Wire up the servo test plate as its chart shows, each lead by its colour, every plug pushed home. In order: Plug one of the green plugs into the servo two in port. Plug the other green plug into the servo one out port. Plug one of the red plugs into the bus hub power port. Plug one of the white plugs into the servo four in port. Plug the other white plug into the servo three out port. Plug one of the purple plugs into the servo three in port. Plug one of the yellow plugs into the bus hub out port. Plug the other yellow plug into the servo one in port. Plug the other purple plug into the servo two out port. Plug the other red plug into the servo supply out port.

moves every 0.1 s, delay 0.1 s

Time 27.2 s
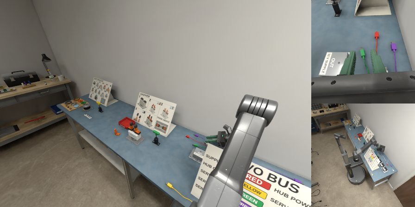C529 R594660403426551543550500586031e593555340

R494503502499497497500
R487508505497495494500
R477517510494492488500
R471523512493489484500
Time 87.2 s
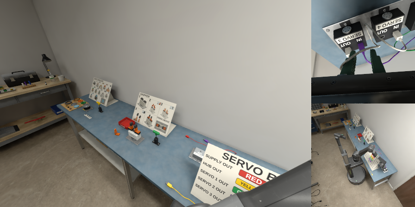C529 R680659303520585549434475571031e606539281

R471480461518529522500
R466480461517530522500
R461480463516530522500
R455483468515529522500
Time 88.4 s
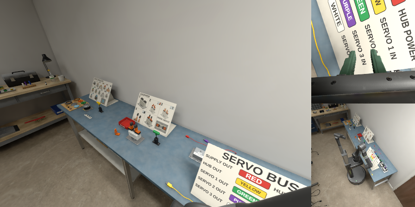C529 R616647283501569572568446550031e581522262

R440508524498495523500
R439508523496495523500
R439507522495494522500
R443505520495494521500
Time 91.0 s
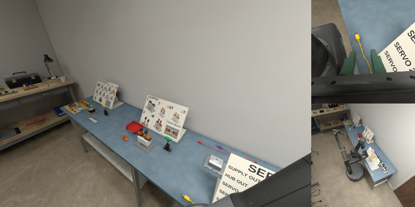C529 R569653300451562561578500563031e587524276

B501544500
B500534500
B500520500
hold
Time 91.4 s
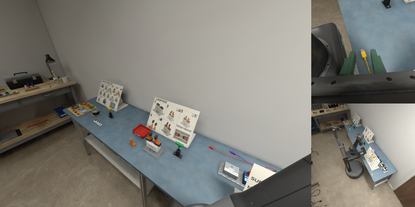C529 R569653299451562561578500563031e588524275

hold
hold
hold
hold
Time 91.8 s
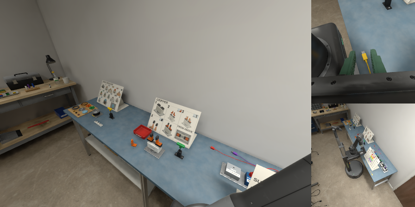C529 R569653300451561562578500563031e587524276

R499501501
R499506500e500506500
R499514500e499514500
R499521500e502521500
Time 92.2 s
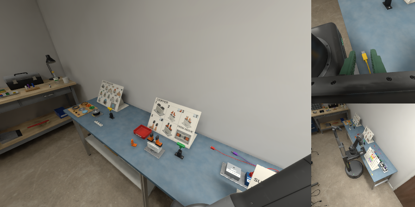C529 R569653300451562561578500563031e588524276

R499525501e507524500
R500524501e506523500
R500520500e501520500
R499518500e498518500
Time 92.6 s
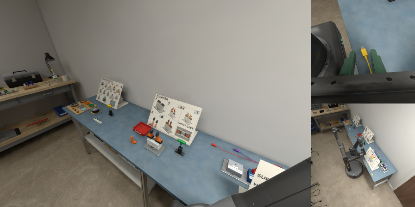C529 R569654300450561561578500563031e590526276

R499514500e492515500
Re490507500
hold
hold
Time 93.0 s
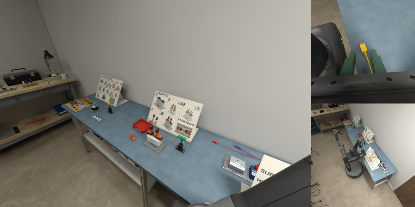C529 R569652300451561562578500562031e587524276

hold
hold
R497501500
R495501500
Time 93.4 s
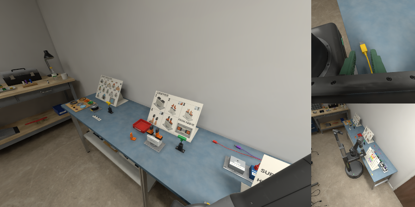C529 R569653300451561561578500563031e587524276

R495500500
R496500500
R497500500
hold
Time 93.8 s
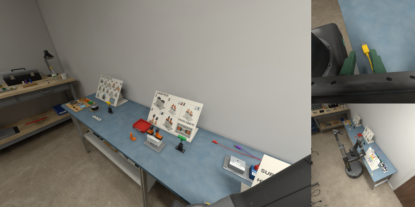C529 R567653299451561562578500563031e587524275

hold
R496510508
R493519516
R492520517500499500500
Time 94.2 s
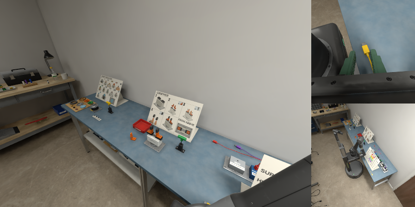C529 R566656302451561562578500563031e594528278

R492517513
R492514510
R493512508
R495508505
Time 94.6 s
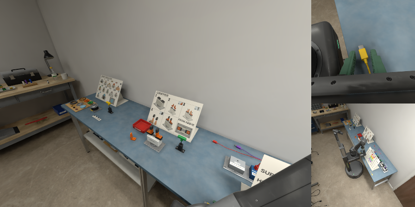C529 R563663307450561561577500563031e603535283

R497505503
hold
R499501501
hold
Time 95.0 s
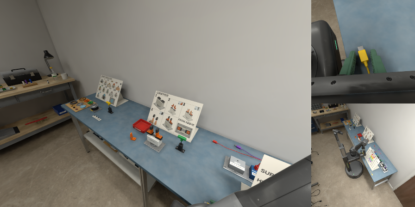C529 R562665308450561561577500563031e604537284

hold
R499499500500500500469
hold
hold
hold
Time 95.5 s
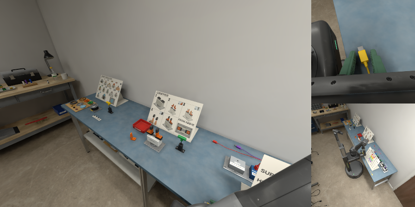C529 R562665309450561561577500563031e604537284

hold
hold
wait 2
R499494500
R498485502
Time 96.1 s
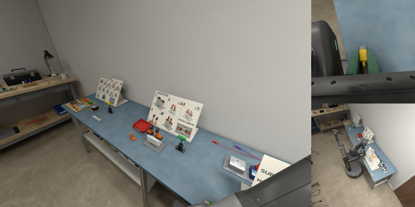C529 R562665309450561561577500563015e604537284

R491469513
R482455525499500500500
R472454532498500499500
R466460534498501499500
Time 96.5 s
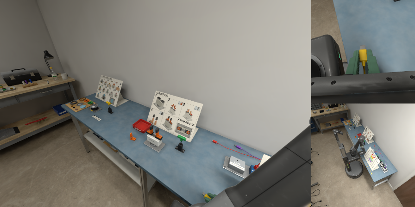C529 R558652314450562560577501563015e582522287

R464468532498501499500
R464476529498501499500
R466481527498501498500
R469483525497501498500
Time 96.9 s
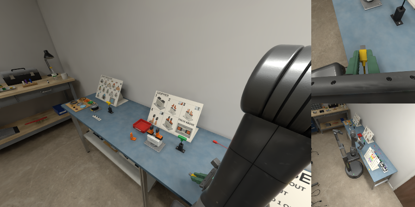C529 R544638328452566558578502563015e543511282

R470484523497500498500
R472485523497500498500
R473485523497500497500
R473484524497499496500
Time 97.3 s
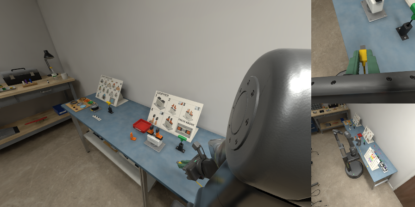C529 R529631340456572554578502562015e530511260

R472484524497499496500
R471483525497498495500
R468481527497497494500
R463479529496498494500
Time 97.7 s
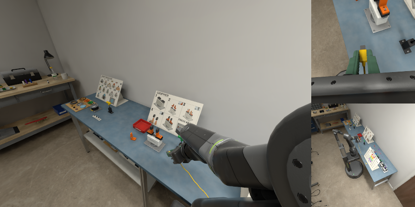C529 R518624349459577549577500564015e536512256

R457478531494499494500
R454478532493499493500
R453478532493498493500
R456477534492498492500
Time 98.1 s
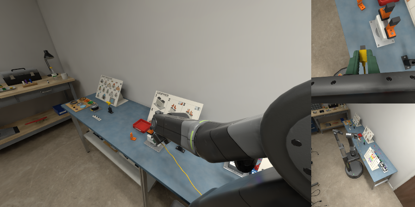C529 R499615363467585541574497567015e539510267

R462475538492498492500
R471471542491498492500
R484467545490500493500
R505468537490503493500
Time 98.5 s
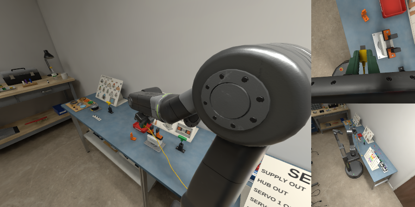C529 R483603380477593528572497570015e528511285

R534474516490506493500
R555482495489506493500
R562491479489504492500
R561498471490503491500
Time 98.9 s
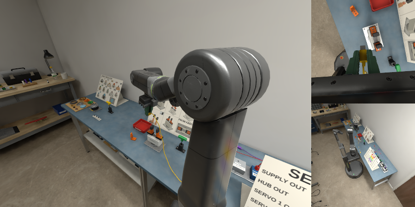C529 R494592388489598513576500565015e525512293

R560502466490503491500
R560505465489504491500
R560507466489507491500
R560510468489510492500
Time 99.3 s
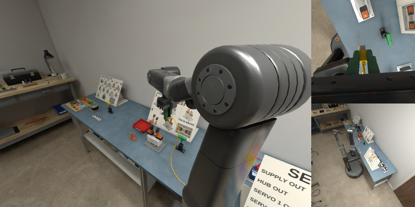C529 R521592374501600498580500560015e531511287

R561512471489513493500
R562513475489515493500
R563514479489517494500
R562515483488519495500
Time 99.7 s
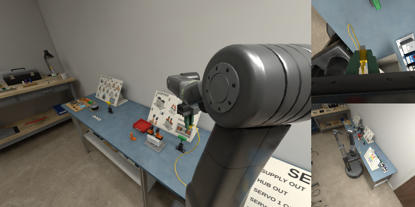C529 R547597362509598480590501544015e533511287

R562516486488520496500
R562516488489521496500
R561516489490522497500
R560517490491522499500
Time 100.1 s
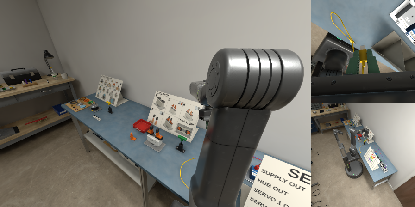C529 R578604355503591459600501510015e543515305

R560518490491521500500
R560517489492521500500
R559517488493521500500
R558516485493519501500
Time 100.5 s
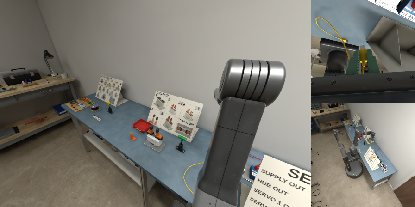C529 R604611351487585449597501476015e561523319

R558516483494518502500
R557518483496516501500
R555522483497514501500
R551530485497512501500
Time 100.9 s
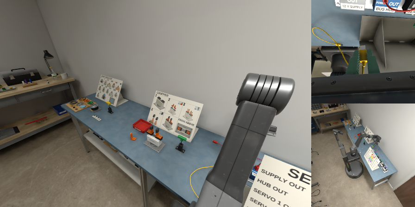C529 R626618345472580448589501454015e577532324

R547539489498509500500
R537546493499505499500
R522549496500502499500
R509544499
